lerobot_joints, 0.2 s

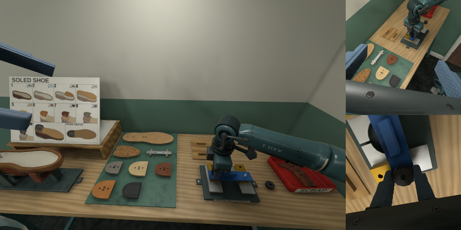R joints 77 27 -86 97 -102 90 156, 452 -76 83, 1 -1 -100, -100 -7 -1, 31. L joints 42 81 33 134 -49 89 3, 245 238 466, 56 -61 -56, -82 -53 -23, 110. Torso joints 462. Base. Camera 117 19 531, 83 17 -54, 21 -98 0
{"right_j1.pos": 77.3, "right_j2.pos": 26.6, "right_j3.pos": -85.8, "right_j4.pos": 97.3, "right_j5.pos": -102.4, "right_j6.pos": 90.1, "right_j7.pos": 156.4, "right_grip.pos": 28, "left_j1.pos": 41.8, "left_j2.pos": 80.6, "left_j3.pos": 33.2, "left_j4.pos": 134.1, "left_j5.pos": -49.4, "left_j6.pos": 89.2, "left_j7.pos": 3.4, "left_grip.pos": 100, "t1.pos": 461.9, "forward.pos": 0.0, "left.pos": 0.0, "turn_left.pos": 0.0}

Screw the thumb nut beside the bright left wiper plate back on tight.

{"right_j1.pos": 76.7, "right_j2.pos": 27.0, "right_j3.pos": -85.3, "right_j4.pos": 98.0, "right_j5.pos": -103.1, "right_j6.pos": 90.0, "right_j7.pos": 162.6, "right_grip.pos": 0, "left_j1.pos": 41.9, "left_j2.pos": 80.7, "left_j3.pos": 33.2, "left_j4.pos": 134.2, "left_j5.pos": -49.3, "left_j6.pos": 89.2, "left_j7.pos": 3.4, "left_grip.pos": 100, "t1.pos": 461.9, "forward.pos": 0.0, "left.pos": 0.0, "turn_left.pos": 0.0}
